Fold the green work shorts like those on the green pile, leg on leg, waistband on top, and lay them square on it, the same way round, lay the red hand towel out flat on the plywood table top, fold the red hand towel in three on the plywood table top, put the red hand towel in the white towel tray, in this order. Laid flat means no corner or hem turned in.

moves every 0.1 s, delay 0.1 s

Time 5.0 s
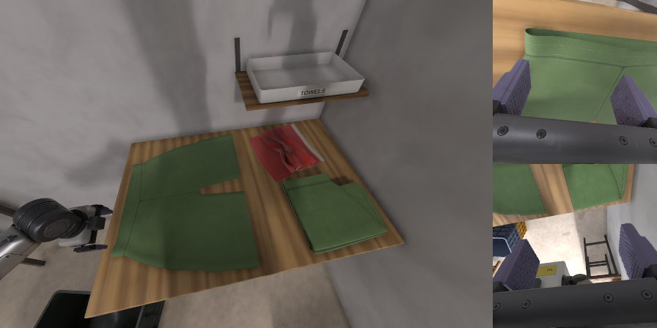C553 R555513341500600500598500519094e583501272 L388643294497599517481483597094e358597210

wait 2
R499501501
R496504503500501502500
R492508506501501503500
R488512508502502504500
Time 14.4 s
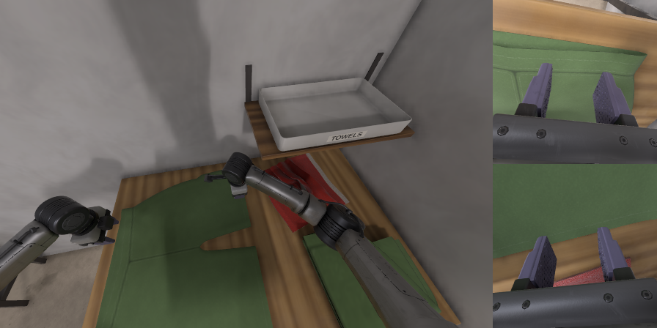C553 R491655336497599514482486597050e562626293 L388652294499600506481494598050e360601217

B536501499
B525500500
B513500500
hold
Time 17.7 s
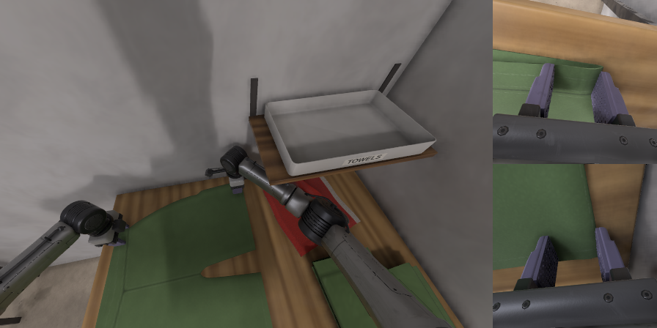C553 R489666346500600500481500598046e551622293 L388666295500600500481500598046e364607218

R500504500 L500505500
R499504500
hold
R500502499
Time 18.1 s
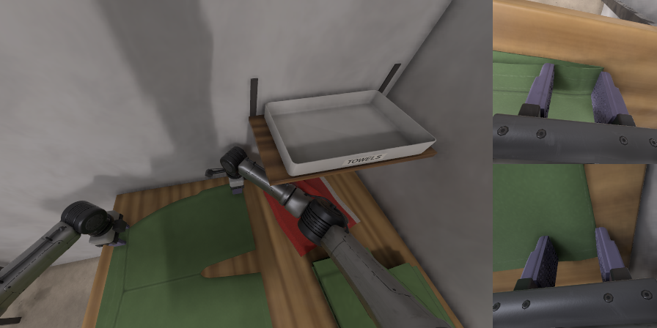C553 R489667346500600500481500598046e551622293 L388667296500600500481500598046e364608218

hold
R500502499500500500493 L500502500500500500493
L500502499
R501502498500500500490 L500502498500500500490
R501502497 L501502497
R501502497500500500490 L501502496
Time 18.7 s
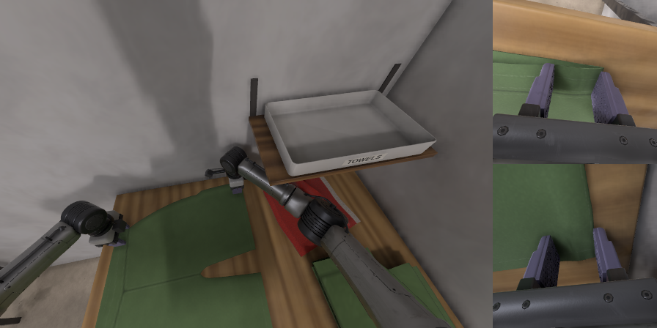C553 R489667345500600500481500598036e551622293 L388667295500600500481500598043e364608218

R501502497 L501502497501500500490
R501502497501500500494 L501502497500500500490
R501502497 L500502497500500500493
R502502498500500500494 L500503497500500500490
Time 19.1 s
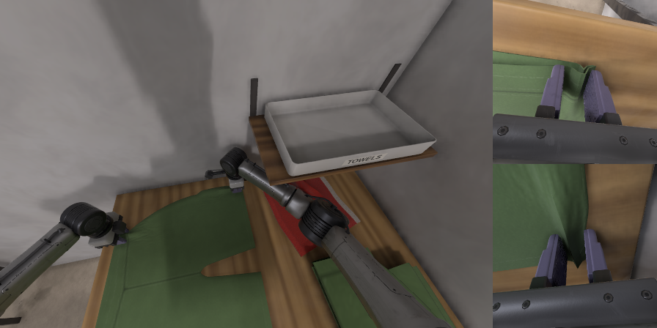C553 R489667344500600500481500598022e552623292 L389667294500600500481500598023e364607217

R501502497 L501502497
R501502497500500500493 L501502496500500500493
R502503497 L501503496
R502503497500500500497 L501503496500500500497
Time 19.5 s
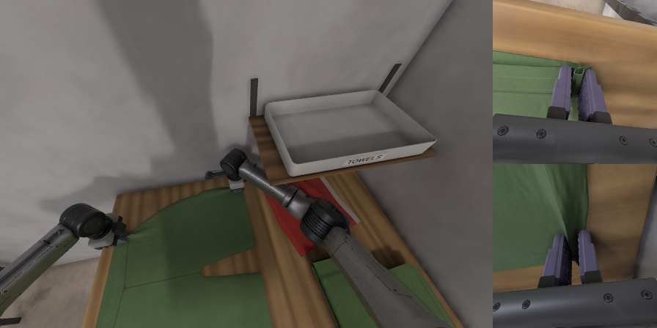C553 R489667343500600500480500598010e553623292 L389667293501600500481500598011e364607216

R501503496 L501503496
R501503496 L501503495499500501495
R502503496 L501503494
R502503496
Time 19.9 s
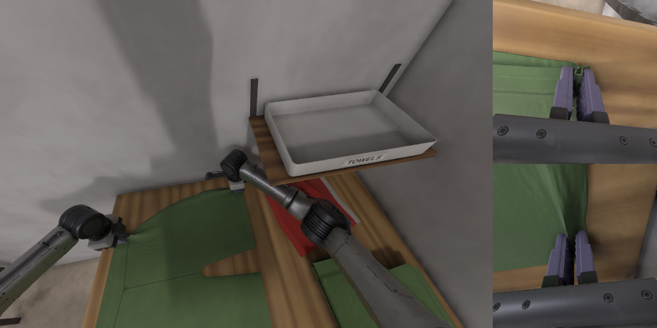C553 R489667343500600500480500598007e553624291 L389667293500600500481500598009e363607216

hold
R501503497
hold
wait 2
R501498496502500499500 L501498496501500500500
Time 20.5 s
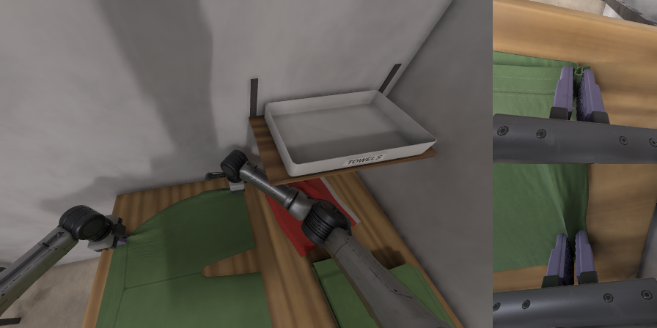C553 R489667342500600500480500598007e554624291 L389667292500600500481500598009e363607216

R502493495504500499500 L501494495502500500500
R501490495505500499500 L500492496503500500500
R501489497505500499500 L500490498503500501500
R500488498505500499500 L500490499503500501500
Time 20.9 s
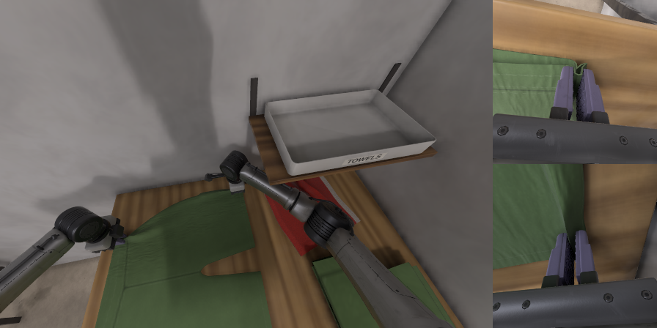C553 R489664340501600506480494598007e556625292 L389664291500600504481496598009e362605213

R500489497505500498500 L500490499503500501500
R501489492507500498500 L501489497505500501500
R502490489509499499500 L501487496507500501500
R502491487510499500500 L501487495507500501500
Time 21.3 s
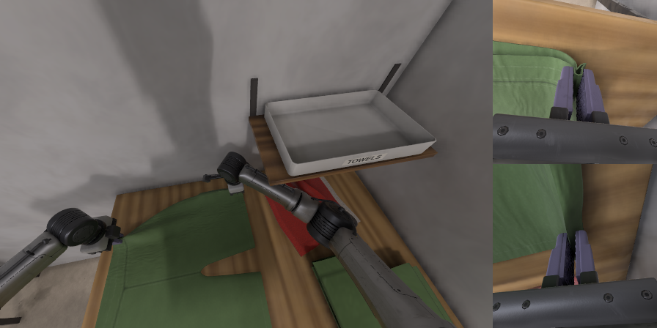C553 R490659338503599516480485597007e560625291 L390659290498599511481489598009e360602209

R501490487511499499500 L502488495508500501500
R501490488511499499500 L501488495508500502500
R501490488510499499500 L501487495508500502500
R501491487510499499500 L501486496508500501500
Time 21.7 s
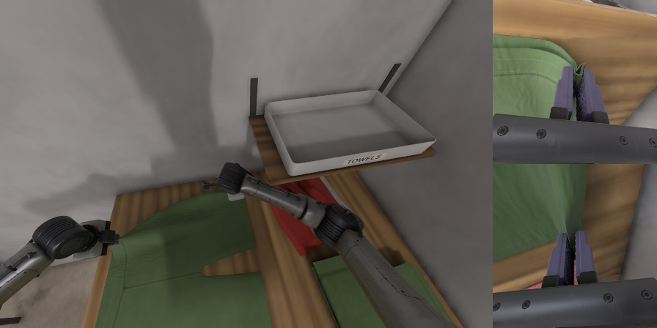C553 R490654333504595532478470593007e564627290 L390654288495597522481477596009e358598204

R501490488510499499500 L501487496507500501500
R500494493 L500493497504500501500
R500498498502500500500 L500498499
hold
